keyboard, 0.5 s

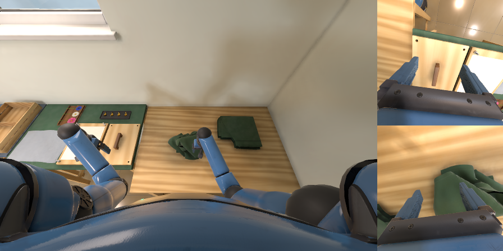R 82 834 337, 0 100 0, -100 0 0, 84. L -510 715 284, 0 100 0, -100 0 0, 94. Base. Head 0 57. Camera 1757, 0 84 54, 100 0 0

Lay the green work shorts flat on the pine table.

R> d6 f44 w11 x21
